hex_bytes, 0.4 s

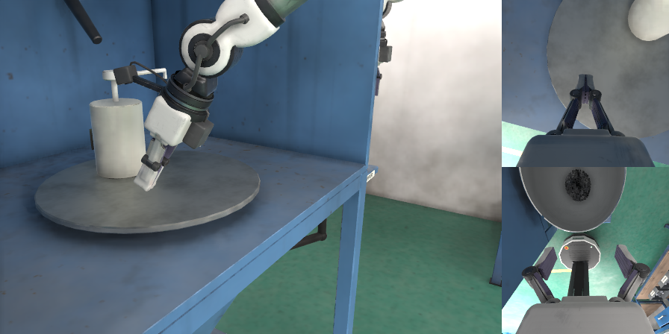R 288 171 1060, 0 100 0, 55 0 83, 96. L -152 214 590, -48 86 16, 33 1 95, 0. Camera 260, 0 32 95, 100 0 0

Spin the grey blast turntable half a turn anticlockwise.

80080180080080080000085782B8FA80787D7DEFFF
